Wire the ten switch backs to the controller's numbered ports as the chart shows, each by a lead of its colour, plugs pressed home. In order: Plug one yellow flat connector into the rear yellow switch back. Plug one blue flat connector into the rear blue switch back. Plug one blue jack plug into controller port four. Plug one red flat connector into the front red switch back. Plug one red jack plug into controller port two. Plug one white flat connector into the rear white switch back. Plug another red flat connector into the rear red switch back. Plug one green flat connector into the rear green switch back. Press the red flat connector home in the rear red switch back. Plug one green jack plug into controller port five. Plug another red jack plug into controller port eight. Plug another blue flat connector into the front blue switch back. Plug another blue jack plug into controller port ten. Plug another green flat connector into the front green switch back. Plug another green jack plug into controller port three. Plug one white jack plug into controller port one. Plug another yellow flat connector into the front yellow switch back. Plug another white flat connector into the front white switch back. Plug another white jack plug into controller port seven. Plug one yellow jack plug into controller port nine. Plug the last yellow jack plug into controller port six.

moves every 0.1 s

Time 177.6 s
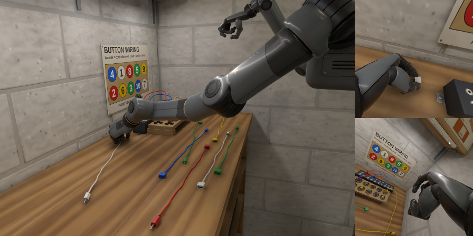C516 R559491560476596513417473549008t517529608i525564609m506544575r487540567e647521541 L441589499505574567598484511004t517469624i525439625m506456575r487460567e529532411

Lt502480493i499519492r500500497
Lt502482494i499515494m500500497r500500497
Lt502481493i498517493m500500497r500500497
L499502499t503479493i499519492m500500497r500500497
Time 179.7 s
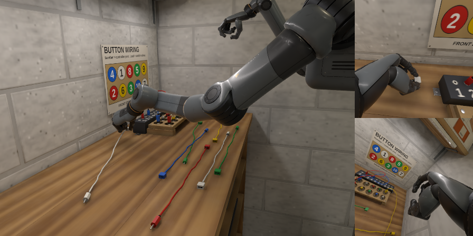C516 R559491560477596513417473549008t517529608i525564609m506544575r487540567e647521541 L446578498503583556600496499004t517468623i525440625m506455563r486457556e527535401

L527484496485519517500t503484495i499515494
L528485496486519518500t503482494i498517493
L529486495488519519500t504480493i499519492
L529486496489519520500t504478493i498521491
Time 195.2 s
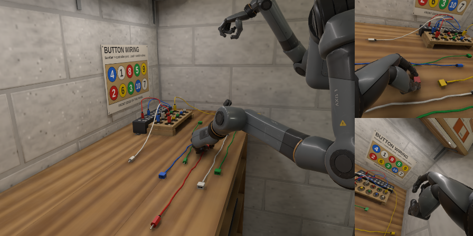C516 R559491560476596513417473549008t517529608i525564609m506544575r487540567e647521541 L524588468526574563596484479005t518469625i525438626m506456575r487460567e582553355

Lt500491497i500508497m500500499r500500499
Lt501483494i499516494m500500497r500500497
Lt501476491i498521491
Lm500500497r500500497
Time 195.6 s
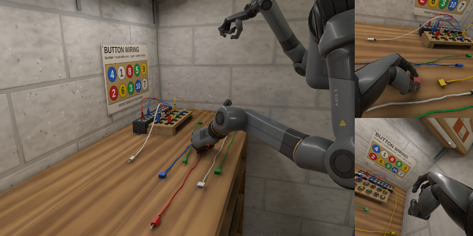C516 R559491560476596513417473549008t517529608i525564609m506544575r487540567e647521541 L524588468526574563596484479003t517468624i525440624m506456572r487460564e581553355

Lm500500497r500500497
Lt503477492m500500497r500500497
Lm500500497r500500497
hold
Lm500500497r500499497
hold
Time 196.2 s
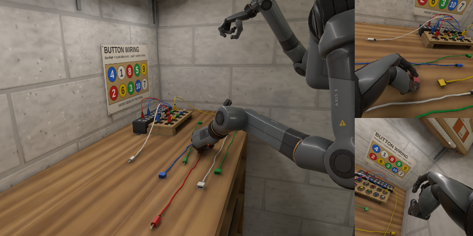C516 R559491560476596513417473549008t517529608i525564609m506544575r487540567e647521541 L524588468526574563596484479003t517468624i525440624m506456566r487459559e581553355

Lm500500497r500499498
hold
Lm500499498r500499499
hold
L499501499
L499498499e496498497
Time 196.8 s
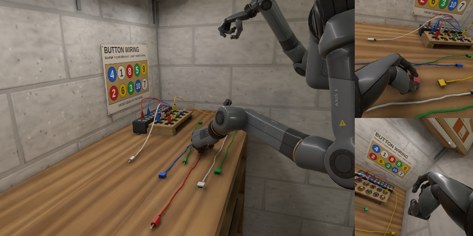C516 R559491561476596513417473549008t517529608i525564609m506544575r487540567e647521541 L524588468526574562596484479003t516467623i525440624m506455563r486458557e581553355

L499492500499501501500e494498497
L499483502t504481494i499518493e494500500
L499473507498502503500t504488496i499512496r500499499e489502505
L497465514497504506500t504490497i499509497
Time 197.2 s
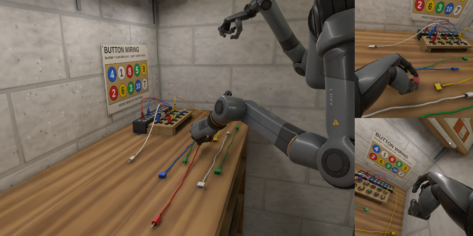C516 R559491560476596513417473549008t517529608i525564609m506544575r487540567e647521541 L523579469525576560596487477003t514467623i525440625m506455563r486457556e578553355

L495459522495507509500
L494455530494509512500
L493457534493511514500t504487497i499512496
L492463535491513514500t503489497i499510496
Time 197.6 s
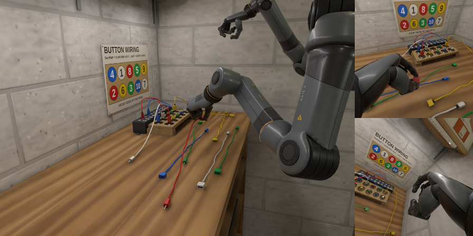C516 R559491561477596513417473549008t517529608i525564609m506544575r487540567e647521541 L520562482518585549593501463003t514467623i525439625m506455563r486457556e563555367

L492472534488515514500t503487497i499512496
L492482534486516514500t503490497i499510496
L493492534484517514500i499510497e456480538
L493498533484518514500t503489497i499511496
